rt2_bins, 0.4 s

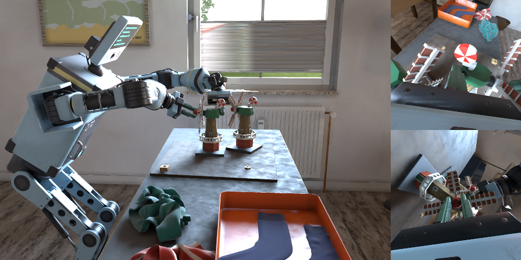R 565 63 197, 82 36 -45, 7 71 70, 23. L 693 65 201, 15 -82 -55, -98 -17 -1, 0. Base. Camera 730 -1661 573, -9 96 -26, 100 9 -1

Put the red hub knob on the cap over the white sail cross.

0 123 127 129 128 127 131 255 128 128 128 128 128 128 254 128 128 128
